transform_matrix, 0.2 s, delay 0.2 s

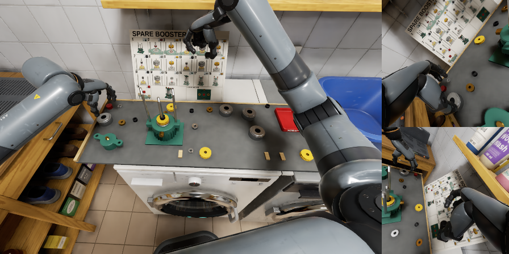R 621 -155 276, -1 0 -100, 81 58 0, 20, tips 17 21 108, 26 71 109, 6 44 74, -13 40 66. L 628 209 118, 5 11 -99, -87 49 0, 72, tips 17 -2 124, 28 -91 125, 6 -91 125, -13 -40 66. Base. Head -12 52. Camera 124 -16 547, 61 -13 -78, -21 -98 0
right matrix: -0.584 0.812 -0.006 0.621 0.812 0.584 0.000 -0.155 0.003 -0.005 -1.000 0.276; gripper: 0.020; thumb: 0.017 0.021 0.108; index: 0.026 0.071 0.109; middle: 0.006 0.044 0.074; ring: -0.013 0.040 0.066
left matrix: -0.483 -0.874 0.055 0.628 -0.867 0.486 0.106 0.209 -0.119 0.004 -0.993 0.118; gripper: 0.072; thumb: 0.017 -0.002 0.124; index: 0.028 -0.091 0.125; middle: 0.006 -0.091 0.125; ring: -0.013 -0.040 0.066
base: 0.000 0.000 0.000
head: -0.210 0.900

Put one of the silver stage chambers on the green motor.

right matrix: -0.584 0.812 -0.006 0.621 0.812 0.584 -0.001 -0.155 0.003 -0.005 -1.000 0.276
left matrix: -0.497 -0.865 0.064 0.644 -0.857 0.501 0.118 0.242 -0.134 0.004 -0.991 0.074
